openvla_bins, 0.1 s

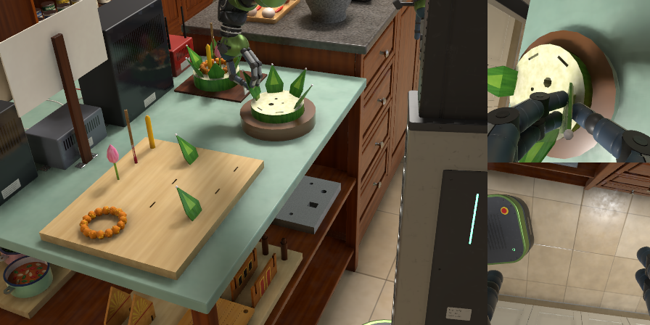R 489 -323 1726, 7 84 54, 20 -55 81, 126, tips 0 -75 146, 12 74 147, -12 74 147. L 19 -224 1781, 43 90 3, -77 35 53, 3, tips 0 10 145, 12 -8 146, -12 -11 147. Base. Camera 896, -7 -83 -55

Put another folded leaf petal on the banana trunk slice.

128 128 128 128 128 128 255 128 128 128 128 128 128 128 128 128 128 129 129 128 128 128 0 128 128 128 128 128 128 128 128 128 128 128 128
